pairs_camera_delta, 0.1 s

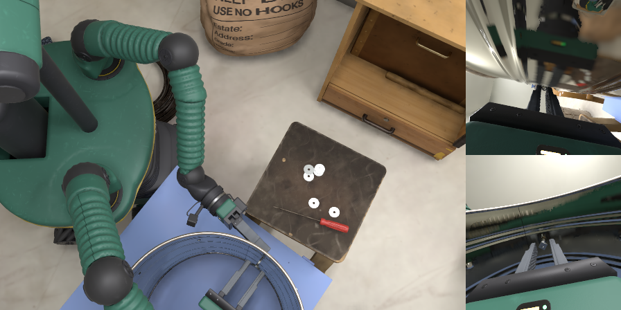R 50 280 1180, 61 -76 23, 79 58 -21, 32. L 75 231 1195, 70 68 -20, 2 26 96, 13. Base. Camera 2012, 0 -29 -96

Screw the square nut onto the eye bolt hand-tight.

R: position x=+0 y=+0 z=+0 rotation rx=-17.4 ry=+21.9 rz=-6.7 | L: position x=-1 y=+1 z=+0 rotation rx=+0.1 ry=+0.0 rz=+0.1 grip=-13 | base forward=+0 left=+0 turn_left=+0.0
